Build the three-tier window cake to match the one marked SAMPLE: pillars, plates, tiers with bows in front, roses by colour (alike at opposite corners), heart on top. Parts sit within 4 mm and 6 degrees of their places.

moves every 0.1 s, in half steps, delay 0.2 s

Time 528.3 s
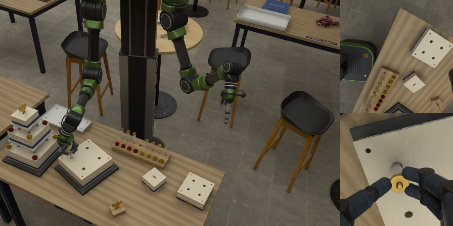C541 R383854557505600506575492565013t500486643i512515646m488517645e404784650 L591774572500600500495500400126t500575645i512426647m488426647e549777635

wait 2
R499504503t500509496i500492497m500489496
Rt500499500i500499500m500499500
R499502503t500498500i500501500m500501500
Rt500498500i500502500m500502500
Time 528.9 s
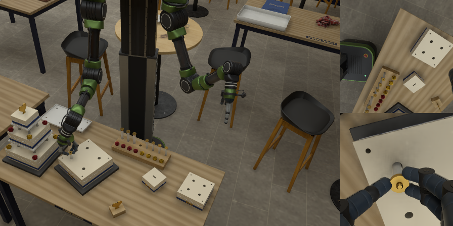C541 R383854557505600506575492565015t500485643i512516646m488517646e404784650 L591774572500600500495500400126t500575645i512426647m488426647e549777635

Rt500497500i500504500m500503500
Rt500494501i500507500m500505500
Rt500493501i500507500m500506500
Rt500495501i500504500m500504500
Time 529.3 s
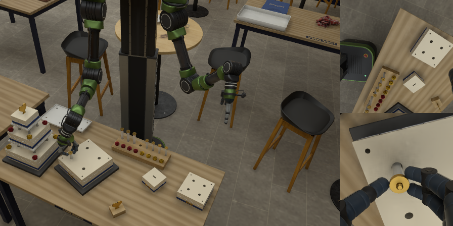C541 R383854557505600506575492565022t500481644i512520646m488521646e404784650 L591774571500600500495500400126t500575645i512426647m488426647e549777635

Rt500497501m500502501
R499498503t500498501
R499488503
R499474503
R510458507
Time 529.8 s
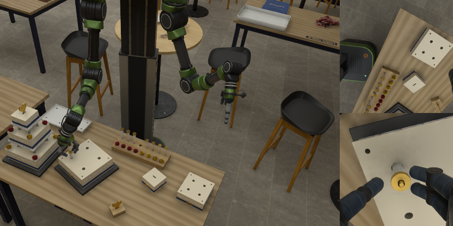C541 R383854557505600506575492565032t500475645i512524646m488525647e404784650 L591774572500600500495500400126t500575645i512426647m488426647e549777635

R522448514498500501500
R551450530496500502500
R575458545496498502500
R599474561496498502500
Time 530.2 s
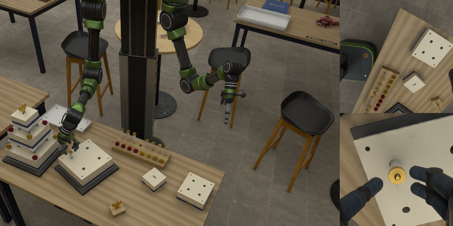C541 R385848558505600506575493565032t500475645i512524646m488525647e405785653 L591774572500600500495500400126t500575645i512426647m488426647e549777635

R612484570
R619494576498498501500
R622500577
R620504578498498501500
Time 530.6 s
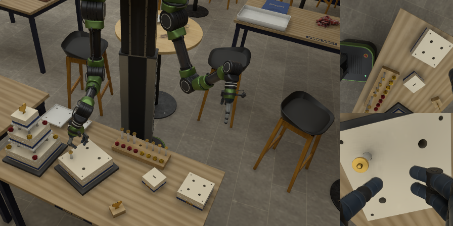C541 R401843567503600503575495566032t500475645i512524646m488525647e409788665 L591774572500600500495500400126t500575645i512426647m488426647e549777635

R620506578498498501500
R620508578
R620508578500498500500
R621510580500498500500
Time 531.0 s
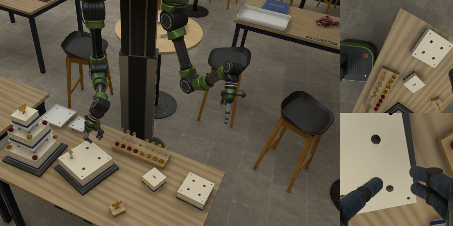C541 R420844579502600502574497567032t500475645i512524646m488525647e409789674 L591774572500600500495500400126t500575645i512426647m488426647e549777635

R620510578500498500500
R621512580500498500500
R620512578500498500500
R620512578498498501500
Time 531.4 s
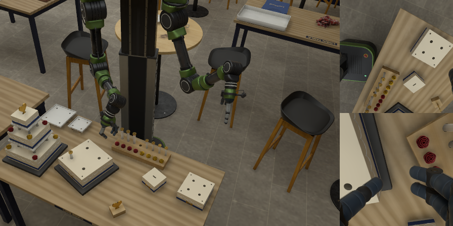C541 R440845591501600501574498568032t500475645i512524646m488525647e409789677 L591774572500600500495500400126t500575645i512426647m488426647e549777635

R618512577
R606512571498498501500
R590514560
R563520542
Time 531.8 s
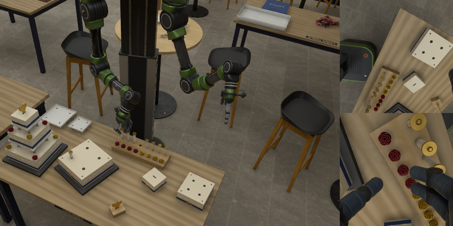C541 R459847602500600500573500568032t500475645i512524646m488525647e411789676 L591774572500600500495500400126t500575645i512426647m488426647e549777635

R537524525
R515520513
hold
hold
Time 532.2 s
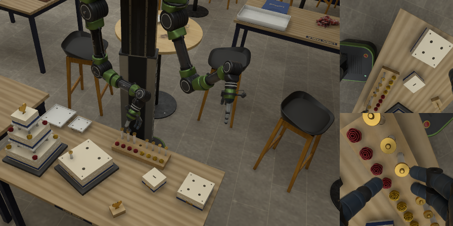C541 R469851609499600500573501569032t500475645i512524646m488525647e414789674 L591774572500600500495500400126t500575645i512426647m488426647e549777635

hold
R499500503
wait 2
R500508500
R502520499500498500500
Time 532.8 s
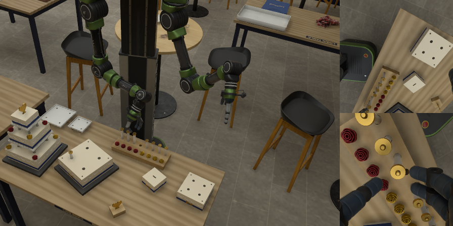C541 R469852609500600500573500569032t500475645i512524646m488525647e414789674 L591774572500600500495500400126t500575645i512426647m488426647e549777635

R502534499
R501542502
R499540503
R499534503
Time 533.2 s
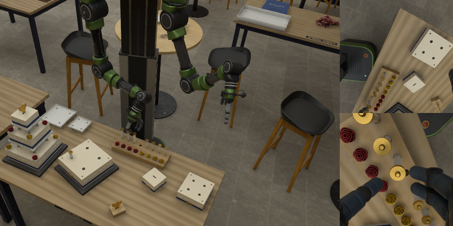C541 R470855609500600500572500569032t500475645i512524646m488525647e415789674 L591774572500600500495500400126t500575645i512426647m488426647e549777635

R499522503
hold
hold
hold
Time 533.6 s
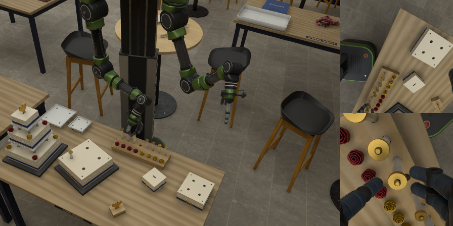C541 R470860609500600500572500569032t500475645i512524646m488525647e415788673 L591774572500600500495500400126t500575645i512426647m488426647e549777635

hold
Rt500508500i500492500m500491500
Rt500503499i500498499m500497499
Rt500513496i500490498m500489497
Rt500504500i500496500m500495500
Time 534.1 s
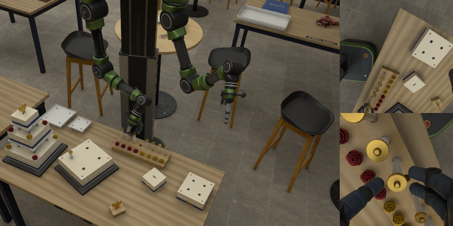C541 R470861609500600500572500569024t500479645i512520646m488520647e415789673 L591774572500600500495500400126t500575645i512426647m488426647e549777635

Ri500498501m500497501
Rt500503499i500498499m500497499
Rt500516493i500488496m500488495
Rt500525486i500480491m500481491
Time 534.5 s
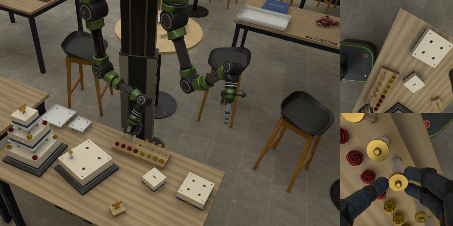C541 R470861609500600500572500569017t500483645i512518646m488517646e415788673 L591774572500600500495500400126t500575645i512426647m488426647e549777635

R498492501t500523488i500481492
R498480501t500523488i500479491m500480491
R498466501t500523488i500478491
R498454501t500524488m500479491
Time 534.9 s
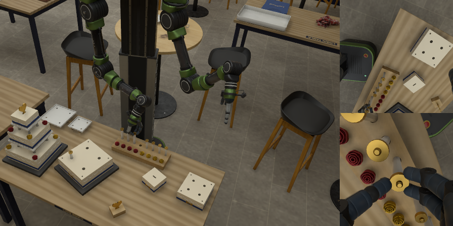C541 R470860609500600500572500569013t500486643i512517645m488515645e415789673 L591774572500600500495500400126t500575645i512426647m488426647e549777635

R490444491
R475438474
R455436452500502500500
R435438428t500518492i500482493m500484494
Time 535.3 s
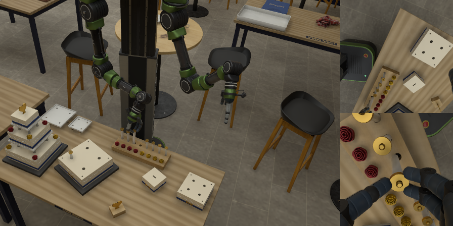C541 R469852608500600500572500570013t500486643i512517646m488515645e414789674 L591774572500600500495500400126t500575645i512426647m488426647e549777635

R420440413t500515494i500485494m500487495
R408444403498502501500t500516493i500484493m500486494
R403448401498502501500i500484494
R401450400t500519491i500482493m500484493
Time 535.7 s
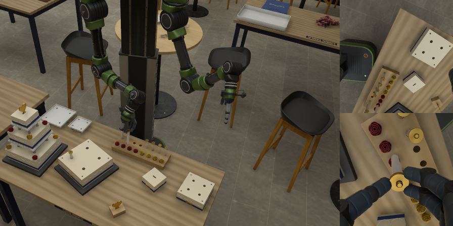C541 R458843595500600501573499569013t500485643i512517646m488515645e414789672 L591774572500600500495500400126t500575645i512426647m488426647e549777635

R398454399498502501500t500521490i500480492m500482493
R397458397498502501500t500522489i500479491m500481492
R397464397
R396472395498502501500
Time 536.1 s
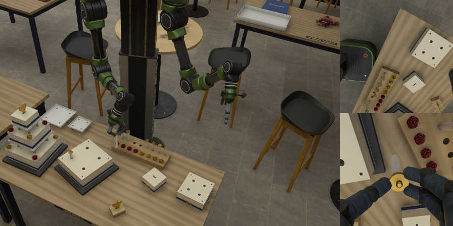C541 R442835579501600501573499568013t500486643i512516646m488515645e414788667 L591774572500600500495500400126t500575645i512426647m488426647e549777635

R396480395m500482492
R394488394498504501500
R394496394
R394500394
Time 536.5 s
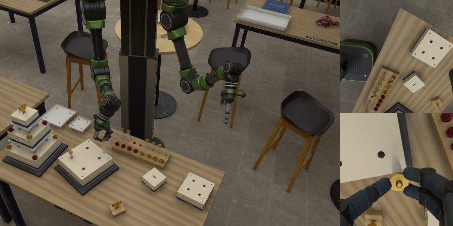C541 R426832562501600501574499567013t500486643i512516646m488515645e414786656 L591774572500600500495500400126t500575645i512426647m488426647e549777635

R401504402498502501500
R410508411
R430514431
R454520457
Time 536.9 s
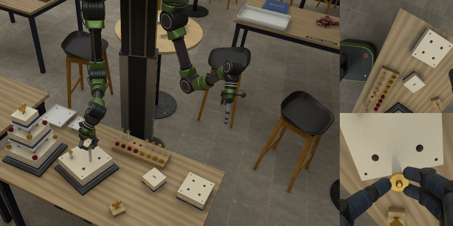C541 R410833546501600501575499566013t500486643i512516646m488515645e412782643 L591774572500600500495500400126t500575645i512426647m488426647e549777635

R476520480t500521490i500480492
R490514493
hold
hold
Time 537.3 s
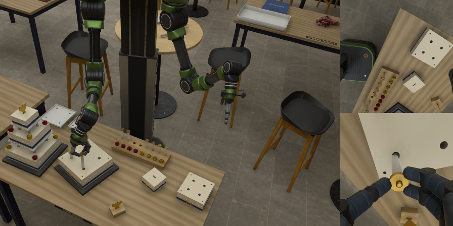C541 R405836540500600500575500566013t500486643i512516646m488515645e411779638 L591774572500600500495500400126t500575645i512426647m488426647e549777635

hold
hold
R496502500505500498500
R494504496512500492500
R494508496
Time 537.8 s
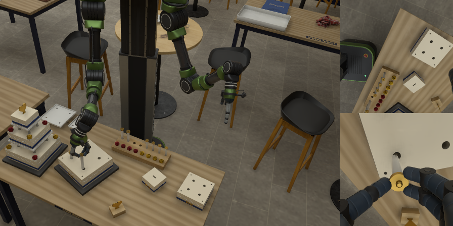C541 R405836540500600500575500566013t500486643i512516646m488515645e411779638 L591774572500600500495500400126t500575645i512426647m488426647e549777635

R495510498
R498512501
R499512503
R499514503
